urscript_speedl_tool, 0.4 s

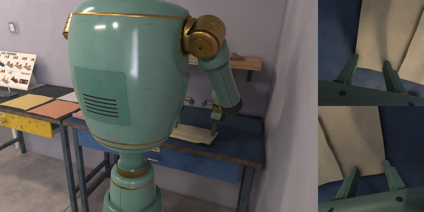R 307 588 1152, -6 100 3, 43 0 90, 47. L 115 588 1241, 6 100 -3, -43 0 -90, 48. Base. Camera 1390, 1 36 93, 100 -2 0

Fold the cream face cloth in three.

speedl(in_tool([0.000, -0.001, 0.014, 0.00, 0.00, 0.00]), a=5) # right
rq_move(146) # right
speedl(in_tool([0.000, -0.001, 0.013, 0.00, 0.00, 0.00]), a=5) # left
rq_move(144) # left
set_base([0.000, 0.000, 0.000])
